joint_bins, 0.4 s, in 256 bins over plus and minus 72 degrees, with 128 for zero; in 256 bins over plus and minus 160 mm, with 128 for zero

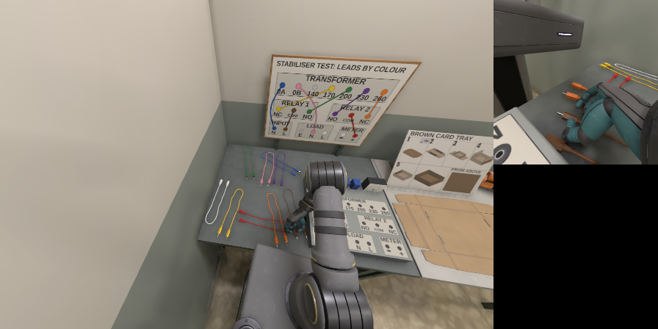R joints -14 60 -20 101 38 77 -131, 295 33 11, -55 -22 -81, -37 93 0, 13, tips 14 21 90, 14 57 91, 5 36 62. Torso joints 595. Base. Camera 14 179 763, 62 17 -77, 26 -97 0

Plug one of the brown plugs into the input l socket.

128 128 128 128 128 127 128 42 128 128 128 128 128 128 128 128 128 128 128 128 128
